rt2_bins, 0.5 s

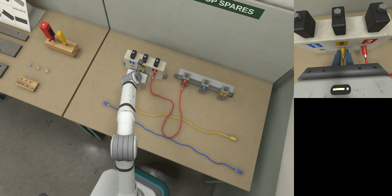R 712 270 69, 64 7 -76, 11 -99 0, 13. Camera 184 -40 1250, 31 17 -93, 46 -89 0

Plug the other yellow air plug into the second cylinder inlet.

0 128 128 128 128 127 128 166
